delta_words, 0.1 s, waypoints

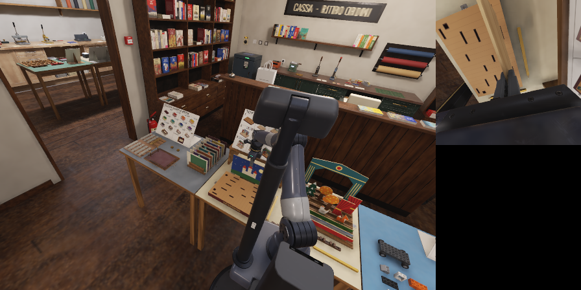R 292 782 903, 0 100 0, 52 0 85, 4. Base. Camera 972, 5 58 81, 100 -9 0

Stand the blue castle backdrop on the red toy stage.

R left 1 down 7 away 1 tipaway 0 close 4 B500500500
